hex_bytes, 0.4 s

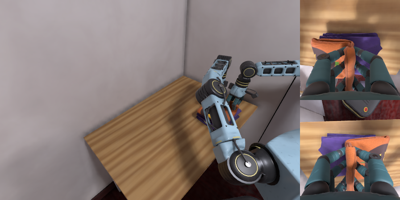R 406 620 665, -13 99 -5, -75 -14 -65, 4, tips 18 -11 129, 19 9 131, -19 8 131, -19 -11 130. L 338 620 745, -7 99 -12, 75 14 65, 5, tips 19 11 129, 19 -10 129, -19 -9 130, -19 11 131. Base. Camera 737, -5 63 78, 100 9 0

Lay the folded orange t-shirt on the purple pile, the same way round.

7F97D280E800800800FFF80080080080080080080080080080080080080A83581A800800800FFF800800800800800800800800800800800800800800800
